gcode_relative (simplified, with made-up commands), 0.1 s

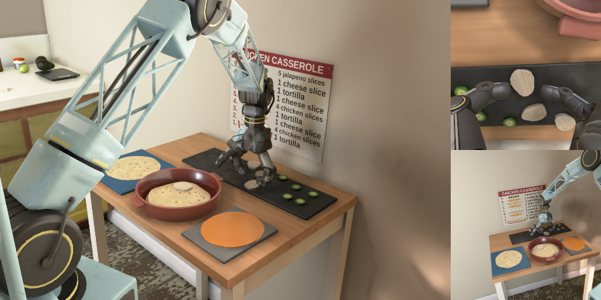R 790 -47 894, -1 0 -100, 36 93 -1, 47, tips 0 -36 158, 30 124 157, 0 34 160, -30 125 157. Base. Camera -273 -534 1496, 80 44 -40, 49 -87 2

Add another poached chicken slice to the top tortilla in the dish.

G91 G1 X0.4 Y-0.3 Z-0.5 A0.0 B0.0 C0.0 S47.2
